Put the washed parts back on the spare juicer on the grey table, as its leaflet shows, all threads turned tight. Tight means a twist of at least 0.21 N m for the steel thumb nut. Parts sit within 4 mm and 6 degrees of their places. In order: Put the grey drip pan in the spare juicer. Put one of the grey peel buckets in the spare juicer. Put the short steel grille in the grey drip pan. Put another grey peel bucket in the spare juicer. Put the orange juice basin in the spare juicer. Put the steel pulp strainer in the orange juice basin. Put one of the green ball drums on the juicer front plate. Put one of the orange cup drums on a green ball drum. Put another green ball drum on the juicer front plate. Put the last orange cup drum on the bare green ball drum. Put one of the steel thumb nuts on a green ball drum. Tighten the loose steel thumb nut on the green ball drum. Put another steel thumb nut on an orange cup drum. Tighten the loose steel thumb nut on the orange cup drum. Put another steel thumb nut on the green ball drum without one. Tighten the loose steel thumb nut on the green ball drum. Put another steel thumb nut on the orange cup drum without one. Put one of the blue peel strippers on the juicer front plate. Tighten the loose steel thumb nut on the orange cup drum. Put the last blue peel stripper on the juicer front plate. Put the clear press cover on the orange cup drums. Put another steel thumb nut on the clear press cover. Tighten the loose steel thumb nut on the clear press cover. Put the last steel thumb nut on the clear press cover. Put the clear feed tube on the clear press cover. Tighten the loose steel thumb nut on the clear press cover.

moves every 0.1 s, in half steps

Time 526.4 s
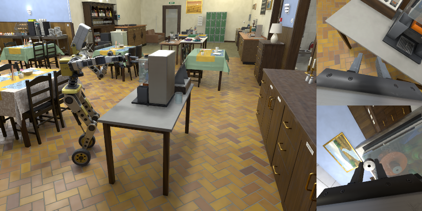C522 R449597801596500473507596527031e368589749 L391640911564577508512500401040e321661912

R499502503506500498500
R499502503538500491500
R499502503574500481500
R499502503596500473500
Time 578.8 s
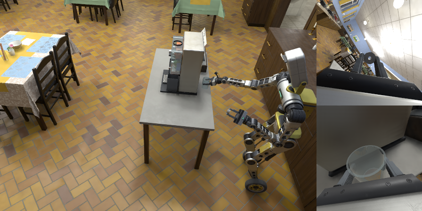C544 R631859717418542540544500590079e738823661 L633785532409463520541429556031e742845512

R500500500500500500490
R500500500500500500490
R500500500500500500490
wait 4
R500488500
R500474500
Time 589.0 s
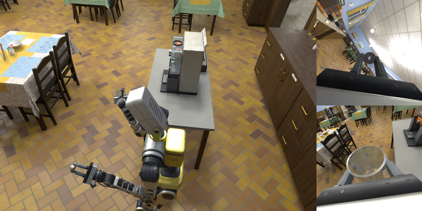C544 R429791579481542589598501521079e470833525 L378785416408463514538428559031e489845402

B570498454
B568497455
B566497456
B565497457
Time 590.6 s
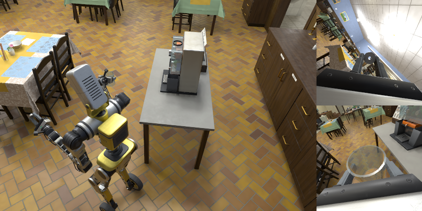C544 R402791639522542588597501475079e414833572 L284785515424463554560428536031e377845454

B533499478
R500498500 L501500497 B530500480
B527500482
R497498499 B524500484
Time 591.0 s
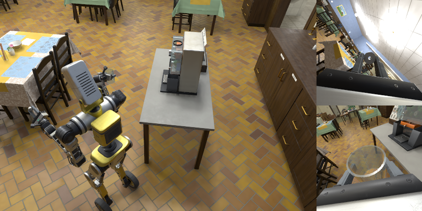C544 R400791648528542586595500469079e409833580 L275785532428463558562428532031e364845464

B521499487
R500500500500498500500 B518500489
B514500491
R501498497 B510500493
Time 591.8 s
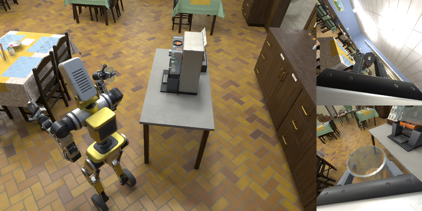C544 R400791654531542585594500466079e405833587 L270785544430463562564429529031e355845473

B509500487
L498500501 B515500480
B520499474
R501502502 L501500502 B524499468
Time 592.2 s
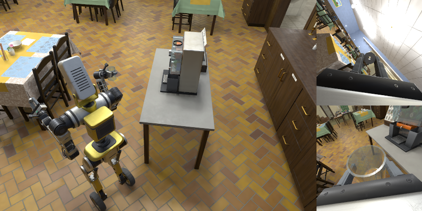C544 R404791658536542583592501460079e405833590 L268785555434463565565428525031e349845479

R503502501 B529499461
B533499455
R500500500500502500500 L499500503 B537498450
B540498445
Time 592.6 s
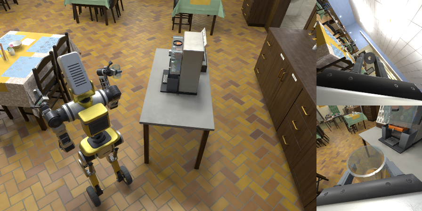C544 R415791666547542578585501448079e407833599 L266785583443463574568428516031e337845497

B544498440
B547497436
B550497432
R503500501 B553496428
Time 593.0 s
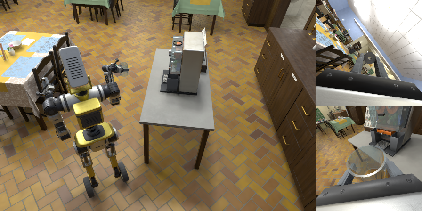C544 R433791675561542567573501432079e411833610 L270785623459463583570428503031e323845524

B555496424
L501500502 B557496422
B558496420
B560496419
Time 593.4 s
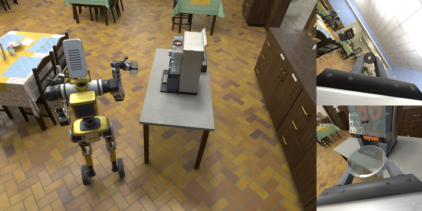C544 R456791681575542550555501417079e420833623 L286785669480463591568428486031e313845561

B560495418
L502500499500502500500 B561495417
B561495417
B560496417
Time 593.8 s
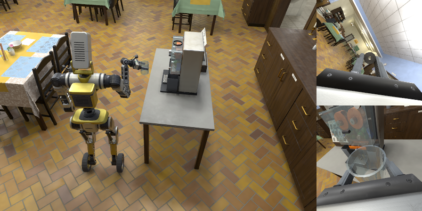C544 R482791681586542529532501405079e432833634 L314785713504463593562428469031e312845601

B559496419
B558496421
B556495423
B554496425
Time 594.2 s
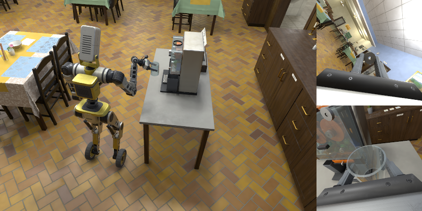C544 R505791675590542508508501400079e446833642 L351785747527463589553428454031e322845639

B552497428
B550497432
B547497437
L500498500 B543498441
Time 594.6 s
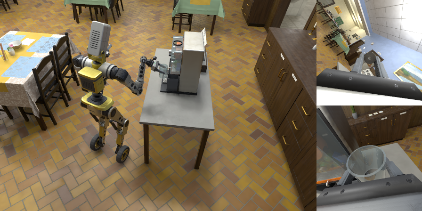C544 R524791665590542488487501401079e459833645 L388785768545463581542428444031e337845668

B539498446
B535498451
R500500500 L499500498 B532499457
B527499463
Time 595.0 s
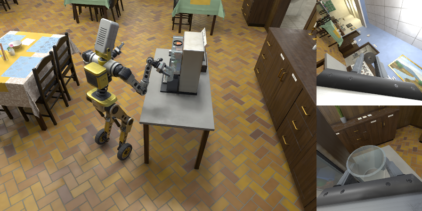C544 R537791656587542475472501404079e469833646 L417785778557463574533428438031e352845688

B523499469
R498498501 L497498499 B518500476
B513500482
L496498500500498500500 B508500489
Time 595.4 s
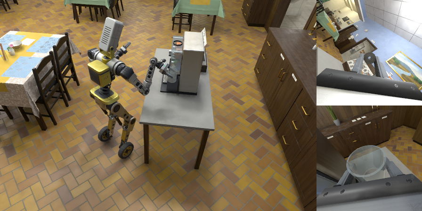C544 R542791651585542468464500407079e474833646 L433785782563463569528428436031e360845697

B503500495
hold
R498498501
hold
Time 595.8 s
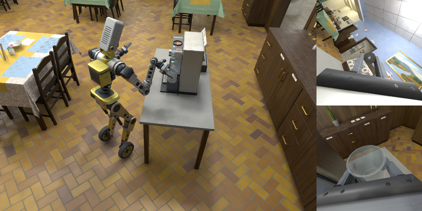C544 R542791650584542467464501407079e474833646 L434785781563463569528428436031e362845697

hold
L500500500
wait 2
R501474506500494491500e493496523
R501442515500488482500e485488549
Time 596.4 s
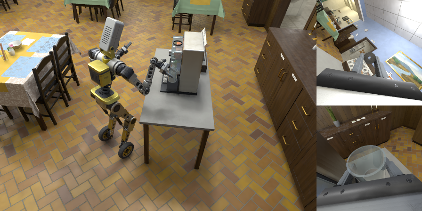C544 R543789650586540469465502406079e474833648 L434785781563463569528428436031e362845697

R500404524502480471500e500476551
R499372531504474461500
R499358536504470456500
R498354538503468454500
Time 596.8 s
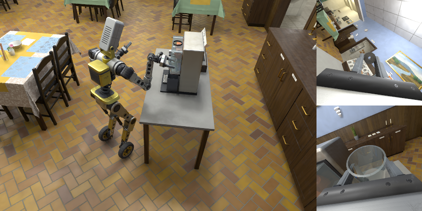C544 R543763657598516486485510402079e478826657 L434785781563463569528428436031e362845697

R496352539505468454500e554448512
R494352538505468454500
R485356534503468454500
R470362530500468453500
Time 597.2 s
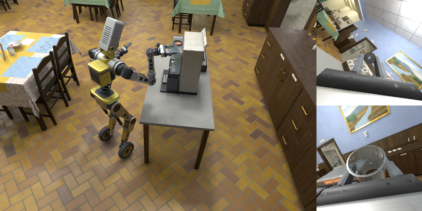C544 R541731665598482511513514402079e490813660 L434785782563463569528428436031e362845697

R445370524497470451500
R422376517496472449500
R407382513496474449500
R400386509493476448500
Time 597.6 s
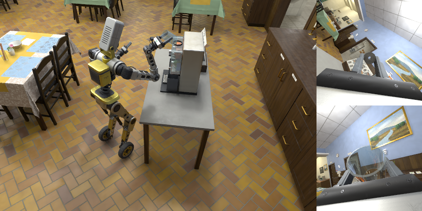C544 R525703670580448531537501407079e498801660 L434785782563463569528428436031e362845697

R396388509495478447500
R393392508495478447500
R385408510490478447500
R373428511487478444500
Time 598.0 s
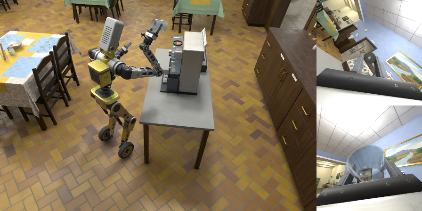C544 R501680672547425546548478415079e505786658 L434785782563463569528428436031e362845697

R362448512484478443500
R354466514482480442500
R351484517480478443500
R355500522475478443500
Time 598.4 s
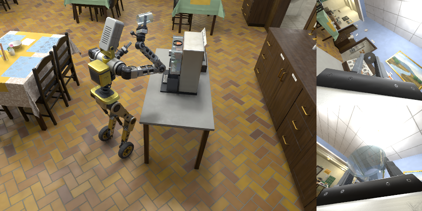C544 R469672675504421561545447428079e510773652 L434785781563463569528428436031e362845697

R364528535467476445500
R378556546459476451500e506462480
R408584559451476461500e506484484
R443604571443478474500e505504487
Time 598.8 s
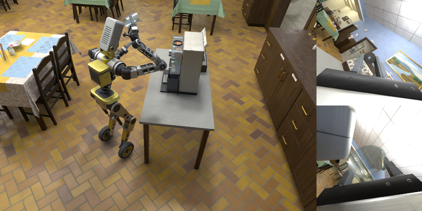C544 R443683684467447578531416456079e511764647 L434785782562463569528428436031e362845697

R485618576438480491500e505530487
R500646580435482498500e506556484
R517652574438486505500e505572478
R559622565445498524490e503578470
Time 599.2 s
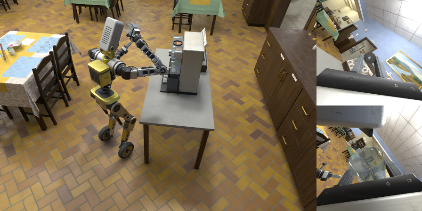C544 R445709700457483589536407500078e513775643 L434785782563463569528428436031e362845697

R569620553450502530490
R571620544454504533490
R572620535456506534500
R571622528459506535500
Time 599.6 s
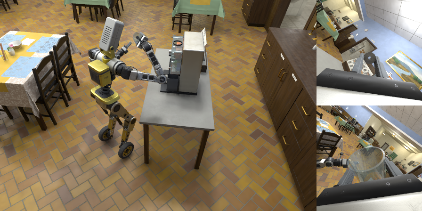C544 R461736710460506592558424530078e511793632 L434785782563463569528428436031e362845697

R562622519462508536500
R553622510463508533500
R540622496464508532500
R532622487466506531500e467548434
